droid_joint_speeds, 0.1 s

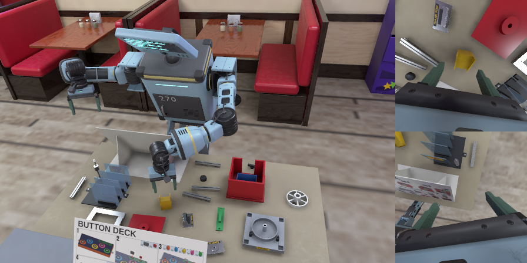R joints 104 80 -48 127 103 -106 23, 375 -372 346, 16 7 -98, 41 -91 1, 110. L joints 110 16 -97 72 88 -81 80, 578 80 116, -1 1 -100, 39 -92 -1, 76. Torso joints 416. Base. Camera 1412 492 1074, -78 -23 -58, -25 97 -5

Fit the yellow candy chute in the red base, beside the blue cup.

[0.00, 0.00, 0.00, 0.00, 0.00, 0.00, 0.00, 0.00, -0.01, -0.05, 0.01, -0.07, -0.01, 0.00, -0.01, 0.31, 0.000, 0.000, 0.000, 0.00]
